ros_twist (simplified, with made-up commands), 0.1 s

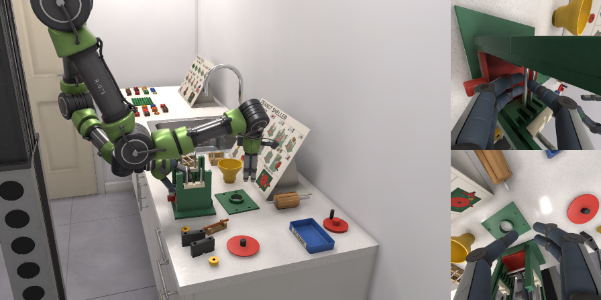R 578 -170 151, 0 0 -100, -41 -91 0, 24, tips 0 -21 145, 12 20 147, -12 20 147. L 398 -49 73, 70 -7 -71, 70 -9 71, 5, tips 0 11 145, 12 -11 146, -12 -10 147. Base. Camera 124 -1182 709, 31 86 -39, 94 -33 3

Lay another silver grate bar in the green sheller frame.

right_twist: {linear: {x: 0.000, y: 0.000, z: 0.000}, angular: {x: 0.00, y: 0.00, z: 0.00}}
right_gripper: {position: 0.024}
right_thumb: {thumb_x: 0.000, thumb_y: 0.000, thumb_z: 0.000}
right_index: {index_x: 0.000, index_y: 0.000, index_z: 0.000}
right_middle: {middle_x: 0.000, middle_y: 0.000, middle_z: 0.000}
left_twist: {linear: {x: 0.000, y: 0.000, z: 0.000}, angular: {x: 0.00, y: 0.00, z: 0.00}}
left_gripper: {position: 0.006}
left_thumb: {thumb_x: 0.000, thumb_y: 0.031, thumb_z: 0.000}
left_index: {index_x: 0.000, index_y: -0.020, index_z: -0.010}
left_middle: {middle_x: 0.000, middle_y: -0.022, middle_z: 0.000}
cmd_vel: {linear: {x: 0.000, y: 0.000}, angular: {z: 0.00}}
